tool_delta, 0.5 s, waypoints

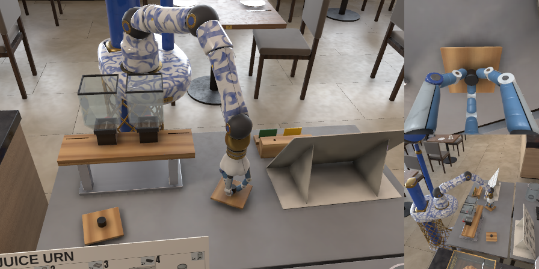R 126 850 804, 1 100 -1, 59 -1 -80, 20, tips 0 -18 145, 16 9 145, -15 9 145. Base. Camera 891, 2 62 79, 100 -3 0

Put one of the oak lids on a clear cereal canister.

R459493400500500513485t500518491i477487485m522487486 B500500500
